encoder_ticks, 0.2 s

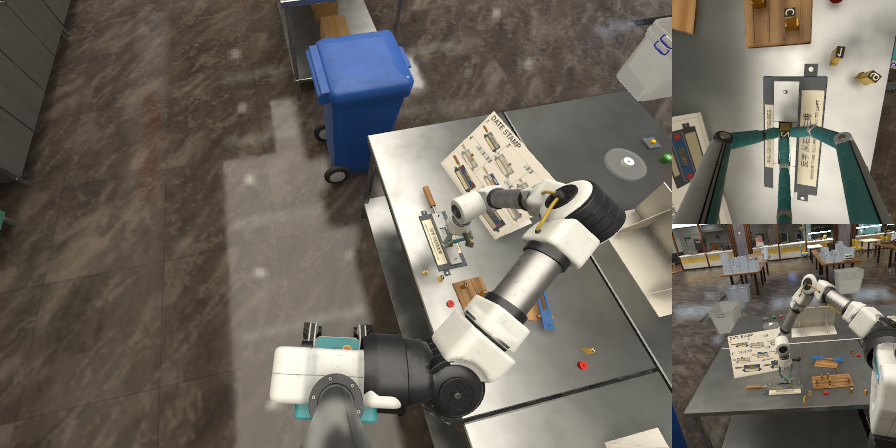R joints -59 142 2 92 -63 32 128, 486 -434 917, 2 -18 -98, 25 95 -17, 8, tips 0 -12 199, 12 9 199, -3 3 199. Torso joints 493. Base. Camera 38 -7 1996, 42 2 -91, 4 -100 -1
1375,3667,2075,3095,1326,2411,3502,8,0,-12,199,12,9,199,-3,3,199,493,0,0,2048

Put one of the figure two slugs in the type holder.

1363,3578,2122,3056,1379,2458,3376,0,0,-5,197,2,0,194,4,-1,196,493,0,0,2048
